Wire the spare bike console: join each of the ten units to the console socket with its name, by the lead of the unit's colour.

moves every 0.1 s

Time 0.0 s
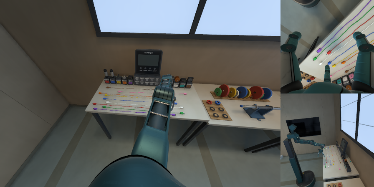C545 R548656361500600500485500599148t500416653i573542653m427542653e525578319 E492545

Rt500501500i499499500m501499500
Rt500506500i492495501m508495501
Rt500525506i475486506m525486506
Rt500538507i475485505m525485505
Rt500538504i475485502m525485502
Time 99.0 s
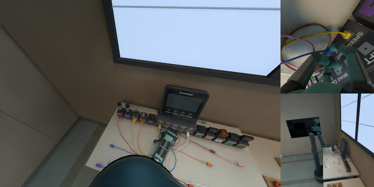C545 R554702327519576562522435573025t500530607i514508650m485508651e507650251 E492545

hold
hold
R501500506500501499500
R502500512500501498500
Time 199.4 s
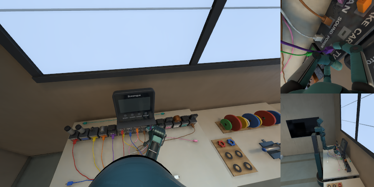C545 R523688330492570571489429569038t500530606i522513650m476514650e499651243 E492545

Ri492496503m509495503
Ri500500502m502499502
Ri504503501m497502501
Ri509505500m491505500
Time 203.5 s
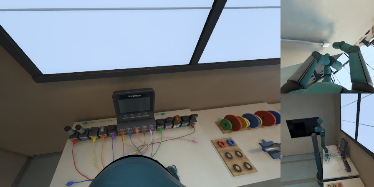C545 R556704257562579507578438508038t500529607i523513652m478513653e473647228 E492545

R500517499
R500512500
R500507500
hold
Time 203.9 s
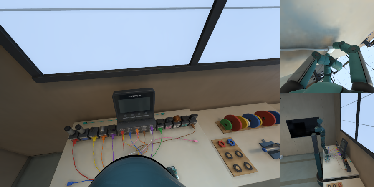C545 R556709257562579507578438508038t500530606i523513652m478513653e473647228 E492545

hold
hold
Ri491495500m509495500
Ri482490493m519489492
Ri479488488m521488488
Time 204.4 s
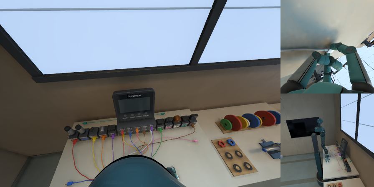C545 R556709257562579507578438508026t500530606i515509651m485508651e473647229 E492545

Ri479488487m521488487
Ri480488486m521488486
hold
Ri480488486
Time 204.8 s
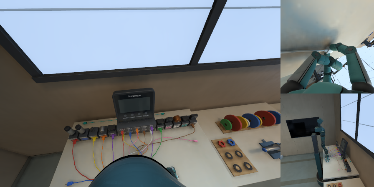C545 R556709257562579507578438508025t500530607i514508650m486508650e473647229 E492545

hold
hold
R500483501500497500500
R501468502500492500500
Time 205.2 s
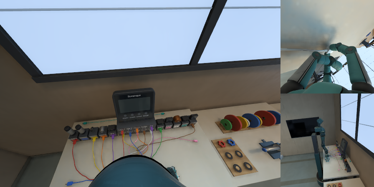C545 R556704257561579509578438511025t500530606i514508650m486508650e473647228 E492545

R505469509500487500500
R509478517500484499500
R511486523500483499500
R513491526500482500500
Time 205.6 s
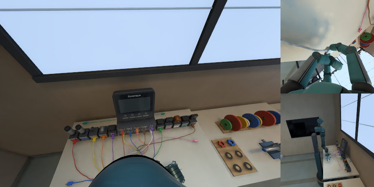C545 R559696265558578523573438529025t500529607i514508650m486508650e478649230 E492545

R513495527501482500500
R513496528501482500500
R513497528501482500500
R514498528500482499500
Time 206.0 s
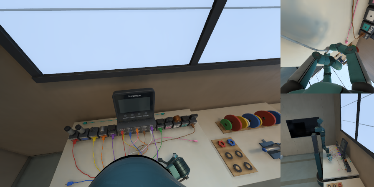C545 R565694277550578538562437546025t500530606i514508650m486508650e488651234 E492545

R514499528500482499500
R514499528501482500500
R514499528501482500500
R514500528500482500500
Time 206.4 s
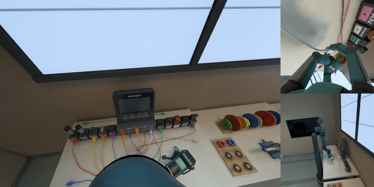C545 R570694290538577551547436561025t500529607i514508650m486508650e499651239 E492545

R513501528500482500500
R514502528501483499500
R514502528501483499500
R514503529500482500500
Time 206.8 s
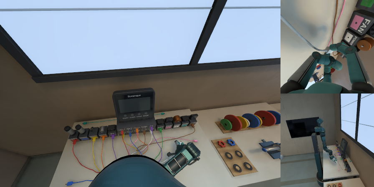C545 R576695303524577560529436571025t500530606i514508650m486508650e510650246 E492545

R514504529500482500500
R514505529501482499500
R513506529501482499500
R511507529500483500500
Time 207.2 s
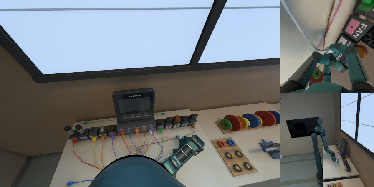C545 R581697316507576564509435576025t500529607i514508650m486508650e522646254 E492545

R508508530500483500500
R505509530500483499500
R501510528500487499500
R498510524500492500500
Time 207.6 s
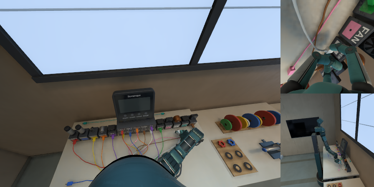C545 R582702328493576564492435576025t500530606i514508650m486508650e531640264 E492545

R498506514
hold
hold
hold
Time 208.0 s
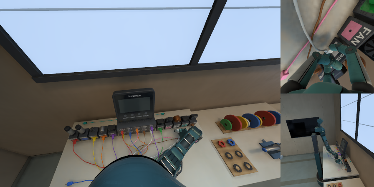C545 R582703330492576564491435576025t500529607i514508650m486508650e533638267 E492545

hold
hold
hold
hold
hold
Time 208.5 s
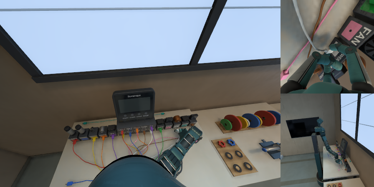C545 R582703330492576564491435576025t500530606i514508650m486508650e533638266 E492545

hold
R500501505499501501500
R500501510499502501500
R499500514499501501500
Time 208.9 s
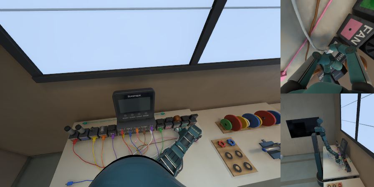C545 R582703333493577564493436576025t500530607i514508650m486508650e534637268 E492545

R498500515
R499500514499500504500
R499500513500500506500
R499500512501500501500
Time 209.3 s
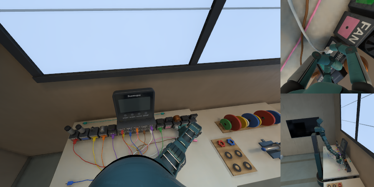C545 R582703338488577563496436577025t500530606i514508649m486508650e538633274 E492545

R498501511501500494500
R497501510501500491500
R498500509502500492500
R498501509501500498500
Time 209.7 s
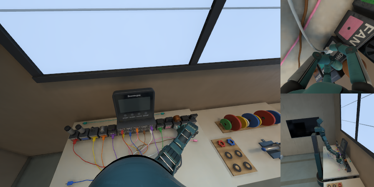C545 R581703338496577564490436576025t500530606i514508649m486508650e533636272 E492545

R499501510500500505500
R499501510499499508500
R499500511499499508500
R498500511500500502500
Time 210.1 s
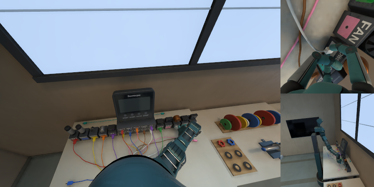C545 R581703338488577562497437578025t500530606i514508649m486508650e538632275 E492545

R498500510502500494500
R498501510502500491500
R498500510502500492500
R499500507501500498500
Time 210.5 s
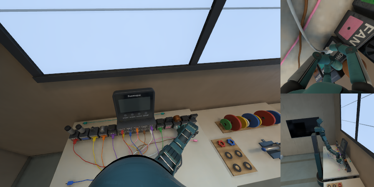C545 R582703338496577564490436576025t500530606i514508649m486508650e534636273 E492545

R500500504500500504500
R500499504
R499499504
hold
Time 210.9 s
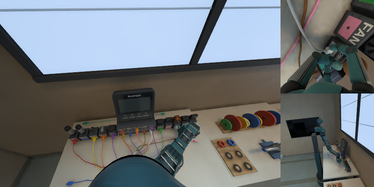C545 R581703337493577563493436577025t500530606i514508649m486508650e535635272 E492545

hold
Ri497498497m504498497
Ri510506498m490506498
hold
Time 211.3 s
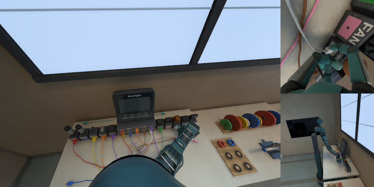C545 R581703338493577564493436576030t500529607i518510647m482510648e535635272 E492545

Ri510506497m490506497
Ri507504502m494503502
Ri505503505m500500503
Ri498499504m504498504
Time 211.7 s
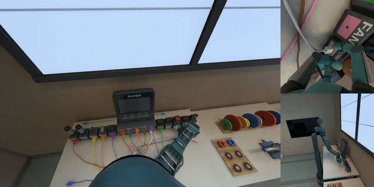C545 R581703338493577564493436577040t500530606i524514648m475514650e535635272 E492545

Ri494497503m505497503
Ri493496503m502499501
Ri495497503
Ri500500503
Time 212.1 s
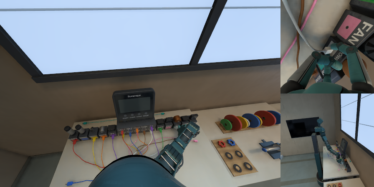C545 R581703337493577564493436577032t500530606i517510652m479512651e535635272 E492545

Ri506504501m498501499
R500499498i512507499
R502493486500502500500i510506497m499500499
R503487473500506500500i510506497
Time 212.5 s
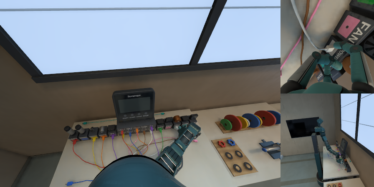C545 R582701333495577564495436577040t500530607i526515650m477513650e534636270 E492545

R501486472500512500500i501501499m501500501
R499489478500516500500i497498502
R499491483500518500500i494497503m501500502
R500492485500519500500
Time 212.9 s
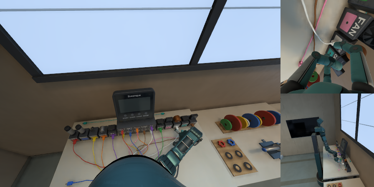C545 R583696324510577563513436576039t500530606i525514652m478513652e527642262 E492545

R501492485500519500500i497498501
R501492485500519500500
R503492485500519500500
R506493487500519500500
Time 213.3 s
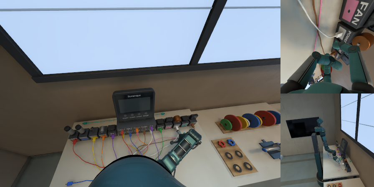C545 R584692318528577558534436569037t500530606i522513652m478513652e522645257 E492545

R509494490500519500500
R512495493500519500500
R515498496500518500500
R516500499500518499500
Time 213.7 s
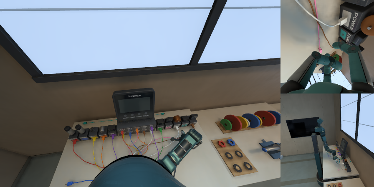C545 R590691314543577548552436557037t500530607i522513652m478513652e522645257 E492545

R517501501500519499500
R517501501500519500500
R516502501500519500500
R516504501500519499500
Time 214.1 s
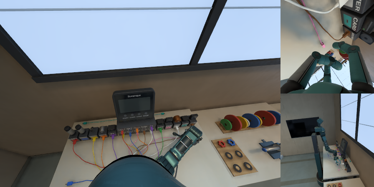C545 R598692315555576534565435540037t500530606i522513652m478513652e525643261 E492545

R517505501500519499500
R517505502500519500500
R516506502500519500500
R516507502500519500500
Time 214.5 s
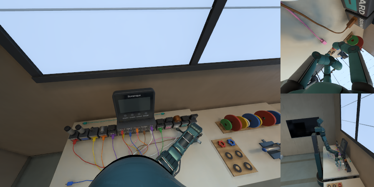C545 R605695315563576516574435520037t500529607i522513652m478513652e530640266 E492545

R518507501500518500500
R517506501500517499500
R511504500500511499500
hold
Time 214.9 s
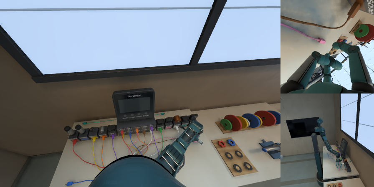C545 R611697315565576503575434504037t500530606i522513652m478513652e536634271 E492545

hold
hold
R499500500
hold
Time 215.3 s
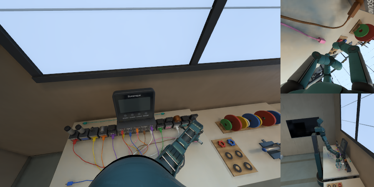C545 R611696315565575504575434505037t500530607i522513652m478513652e536634271 E492545

R500506500501502500500
R501517500501506500500
R501523500500509500500
R500522500500508500500
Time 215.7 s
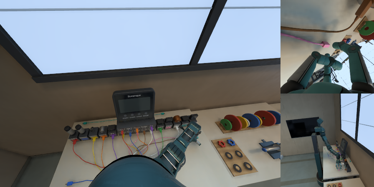C545 R611704315566575498575434497037t500530606i522513652m478513652e538633273 E492545

R500519500501505500500
R500515501
R499510500500501501500
hold
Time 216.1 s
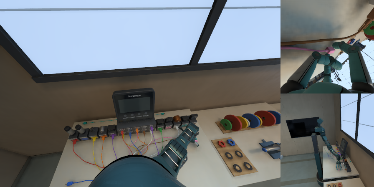C545 R611709314565576496576435494037t500530606i522513652m478513652e540629276 E492545

hold
hold
Ri488493500m514492498
Ri479488488m521488488
Ri479488488m521488488
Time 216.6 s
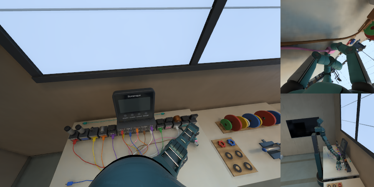C545 R611709314565576496576435494023t500529607i514508651m488507650e541629276 E492545

Ri479488486m520488486
Ri480488486m520489485
hold
hold
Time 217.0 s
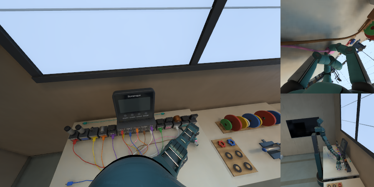C545 R611709314565576496576435494022t500529607i513508649m489507648e541629276 E492545

hold
Rt500500499
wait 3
R500484499500495500500
R499470497500491499500
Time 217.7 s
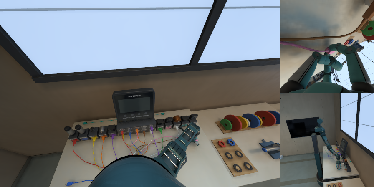C545 R611705314565576499576435498022t500530606i513508649m489507648e539631274 E492545

R494470492500486499500
R489477487500483500500
R485485484500482500500
R483490483500482499500
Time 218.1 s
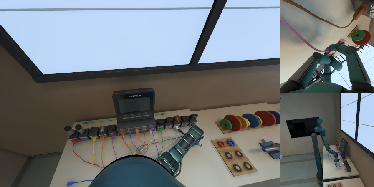C545 R606696310564576515574435516022t500529606i513508649m489507648e531640265 E492545

R482494482500482499500
R481496482500481500500
R479498484500481500500
R478498486500482500500
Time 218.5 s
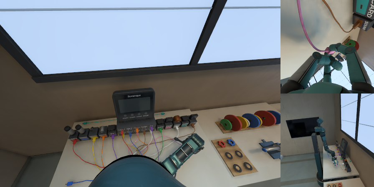C545 R597695303557575533566434536022t500530606i513508649m489507648e522646255 E492545

R477499488500482499500
R477499491500482499500
R477500495500482500500
R477501499500482500500
